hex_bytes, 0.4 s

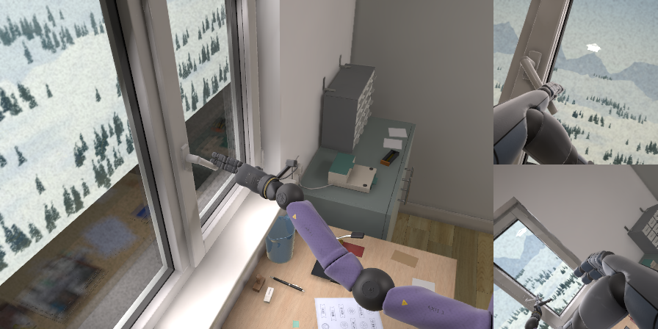R 679 535 917, -94 7 -35, -34 5 94, 83, tips 17 -11 104, 26 92 107, 7 92 107. L -44 699 987, -20 38 90, 91 41 3, 83, tips 17 11 104, 26 -131 82, 7 -131 82. Camera 1999, -3 58 82, 100 5 0

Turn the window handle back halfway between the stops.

8037FB8127FE8008000008008008008008008008008008008D68D37747E58847DC000800800800800835849800835849
